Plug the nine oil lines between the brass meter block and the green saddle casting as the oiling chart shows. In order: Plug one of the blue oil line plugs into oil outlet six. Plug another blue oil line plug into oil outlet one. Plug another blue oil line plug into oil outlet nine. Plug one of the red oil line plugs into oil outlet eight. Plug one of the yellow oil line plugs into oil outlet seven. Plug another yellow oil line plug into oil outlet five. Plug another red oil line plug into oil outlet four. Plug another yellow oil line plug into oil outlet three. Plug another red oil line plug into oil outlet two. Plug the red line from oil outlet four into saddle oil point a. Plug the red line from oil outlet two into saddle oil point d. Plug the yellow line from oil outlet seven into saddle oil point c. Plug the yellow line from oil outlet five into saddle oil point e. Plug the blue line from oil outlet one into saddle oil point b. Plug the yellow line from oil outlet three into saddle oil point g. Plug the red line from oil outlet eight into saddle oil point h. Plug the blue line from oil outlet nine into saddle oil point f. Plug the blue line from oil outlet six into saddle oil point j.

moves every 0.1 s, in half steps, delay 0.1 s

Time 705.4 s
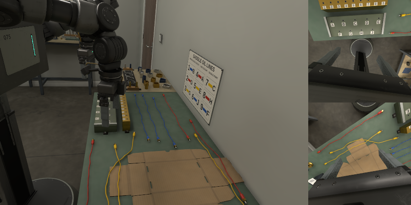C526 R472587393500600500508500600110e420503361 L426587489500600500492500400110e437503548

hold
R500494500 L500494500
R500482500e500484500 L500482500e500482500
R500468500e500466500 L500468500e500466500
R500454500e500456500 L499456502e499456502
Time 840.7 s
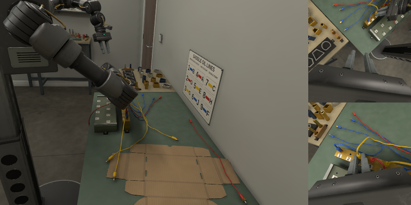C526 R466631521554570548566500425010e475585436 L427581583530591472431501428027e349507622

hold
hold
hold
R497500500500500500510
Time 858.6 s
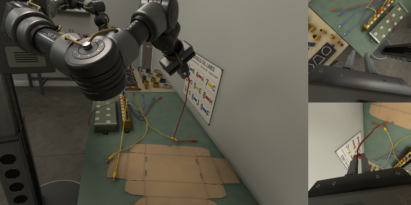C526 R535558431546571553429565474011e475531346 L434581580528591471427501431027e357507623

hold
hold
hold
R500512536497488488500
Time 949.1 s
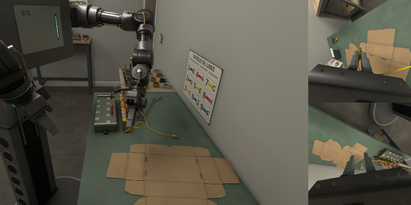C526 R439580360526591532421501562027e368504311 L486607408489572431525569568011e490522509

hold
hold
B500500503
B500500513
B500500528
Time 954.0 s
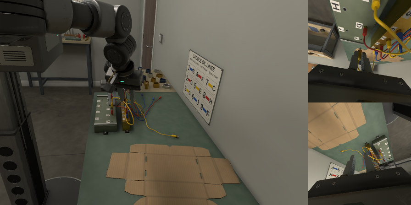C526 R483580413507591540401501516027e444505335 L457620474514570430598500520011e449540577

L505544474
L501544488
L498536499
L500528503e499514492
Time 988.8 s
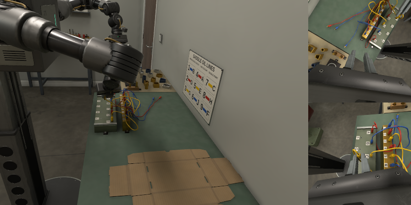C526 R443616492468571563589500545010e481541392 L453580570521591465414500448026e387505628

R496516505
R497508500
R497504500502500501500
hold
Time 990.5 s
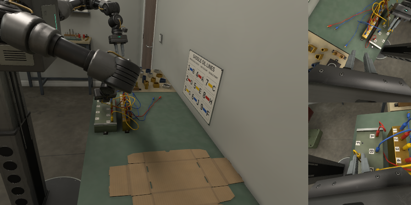C526 R437630505468571563589500545010e478556407 L453581570521591465414500448026e387505628

R499512502
R497510500
R498508499
R498506499
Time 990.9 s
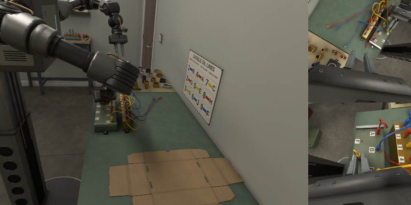C526 R437633505468571563589500545010e478557408 L453581571521591465414500448026e387505628

hold
R500504500
hold
hold
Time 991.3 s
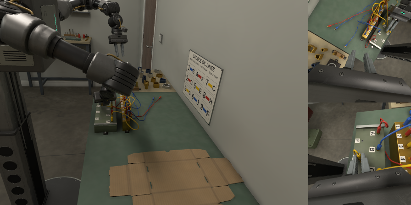C526 R436633505468570563589500545011e478558407 L453581570521591465414500448026e387505628

R500504500
R500508500
R500512500
R500514500
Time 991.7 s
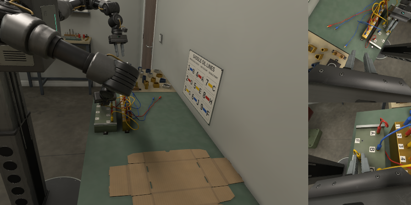C526 R436634505468570564589500545011e477558407 L452581570521591465414500448026e387505628

R500516500
R500520500
R500522500
R500520500
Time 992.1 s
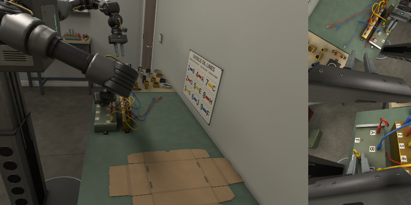C526 R436635505467570564589500545011e477559407 L452580570521591465414500448026e387505628

R500522500
R500526500
R502500501498500499500
R502500501496500499500
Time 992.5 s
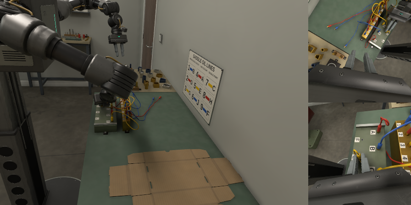C526 R436635505467568565589500546011e477560406 L452580570521591465414500448026e387505628

hold
hold
hold
hold
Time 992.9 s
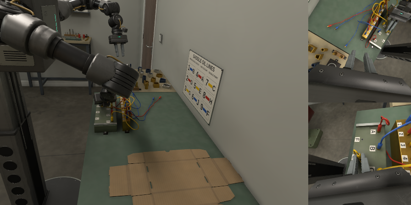C526 R436635505467570563589501546011e477560407 L453581570521591465414500448026e387505628

R502500501497502498500
hold
hold
hold
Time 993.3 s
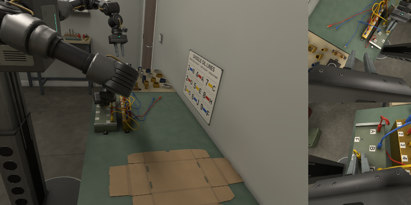C526 R436635505468571563589500545011e477559408 L453581571521591465414500448026e387505628

hold
hold
hold
hold
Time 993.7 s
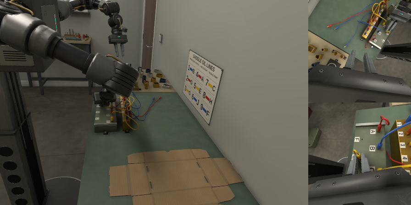C526 R436635505468571563589500545011e477559408 L452580570521591465414500448026e387505628

hold
hold
hold
hold
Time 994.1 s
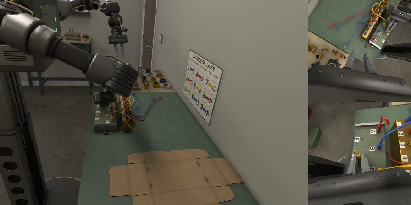C526 R436635505468571563589500545011e477559408 L452580570521591465414500448026e387505628

R500500500500500500510 L510508500508518493500
R501494498500500500508 L523518500518540486500
R511470483 L534526499525556481500
R520442465500502500506 L538528497529564479500
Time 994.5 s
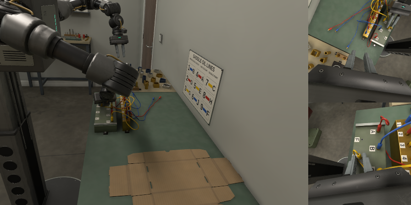C526 R436635505468571563589500545021e477559408 L455582571521592468408508462026e391505627

R519410459495510506500 L538528497532568479500e558486474
R518396461490520515500 L538528497533570480500e561486471
R523418454482536526500 L538528500532572482500e559492470
R528454445474550536500 L537530501531570486500e553492471
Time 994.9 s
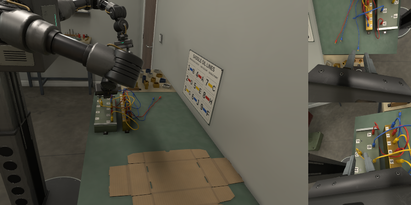C526 R441617497469571563592506538027e481545398 L463589570521595479404525515026e404502622

R531470441472558539500 L537530501531572489500
R534474437472562539500e494456447 L540528498531572489500e553506468
R532478439472562539500 L540528498532570492500e549516473
R532476439474564540500 L537528498532572495500
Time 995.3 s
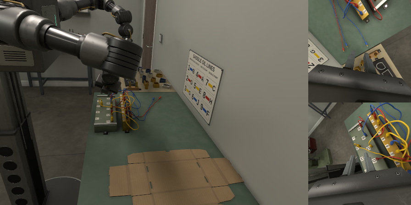C526 R447609485475576560593536494027e481535386 L472595570522597490430523567026e416502615

R531476441476564537500 L537528498531572496500
R531476438477564536500 L538528500532572497500e547510463
R531476438477564536500 L538528500533574500500e548522461
R531476441480564535500 L538528497532572502500e545512459
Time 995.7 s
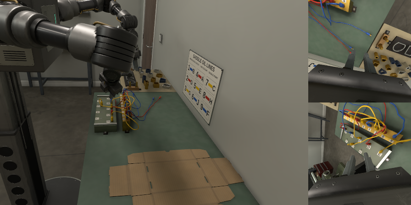C526 R455603471481580556564554445027e477527374 L480602570522598502477503597026e427505606

R531476441480566535500 L540528498532572505500e545512456
R532476439481566534500 L538528500532572507500e542526459
R532476439483568532500 L538526500531572509500
R532476439484570533500 L536528500531572512500e537524456
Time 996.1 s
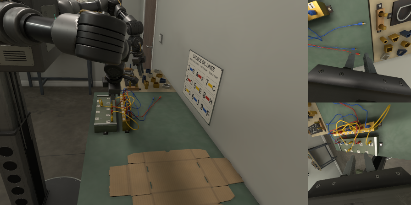C526 R462598458487584553514554417027e472520362 L489608570522597513532480593026e437509597

R531476441485568532500 L537528498533570513500e537528453
R532476439485570532500 L540528498532570515500e534532453
R532476439488570531500 L538526500532570517500e533524447
R532476439489570530500 L538528500532570520500e532530446
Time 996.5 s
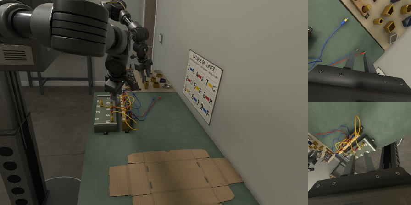C526 R469593444493587549457541420027e464514352 L498614569522594524576468556026e445515587

R532474439491570528500 L540526498531570522500e528532448
R531476441491572528500 L537526498533568523500e525538449
R531476441492572527500 L537526498533566526500e527534437
R533476442493570525500 L540528498532564527500
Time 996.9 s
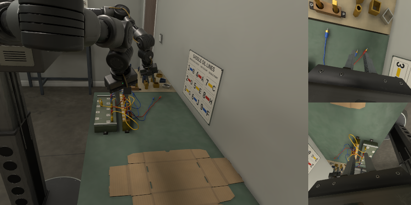C526 R476587431498589545414522454027e456511343 L506620569522591535597476502026e452522575

R528480448496562522500 L545532497527556524500
R523482454498554519500 L549534495521544519500
R519486466497542513500 L545532495511526511500
R512488479498528509500 L538526497
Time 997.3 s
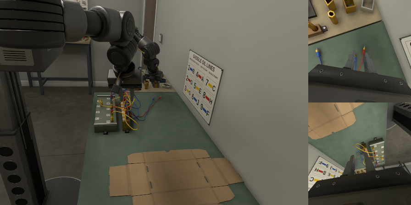C526 R482583419504591542400505499027e449509337 L516628569522587544591498459026e457530559

R507492488498518506500 L526520500
R505496494500510503500 L513512500
hold
hold
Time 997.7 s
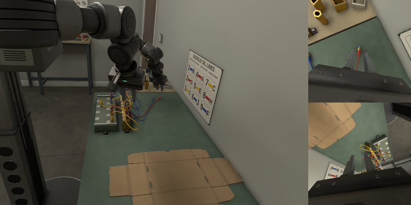C526 R484581415506591540401500515027e448509336 L522632568522587544589500455026e457537550

hold
hold
L499500502500508500503
L497502500500518500500
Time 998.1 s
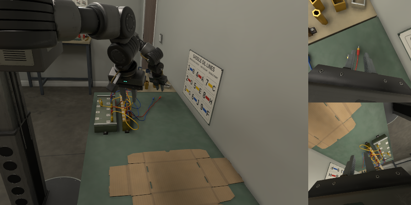C526 R484581415506591540401500515027e447509336 L522632568523587544589500455026e457537550

L497502500500522500500
L497500500500522500500
L497500500500518500500
L497500500500512500500
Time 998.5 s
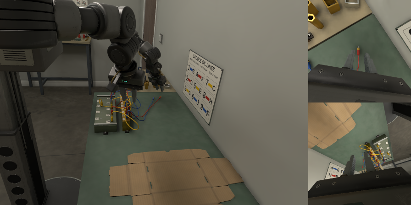C526 R484581415506591540401500515027e447509336 L522632568529587541582500442029e457533556

L498500499500508500500
L500500500
hold
hold
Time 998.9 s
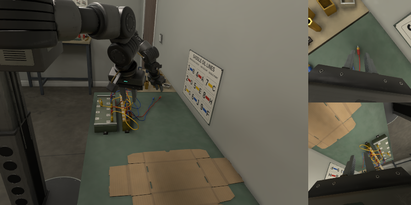C526 R484581415506591540401500515027e447509336 L521632568531587539578500437029e456532559

L502510501507502495500
L503522505511502489500
L505532509517502485500
L507536511521502483500
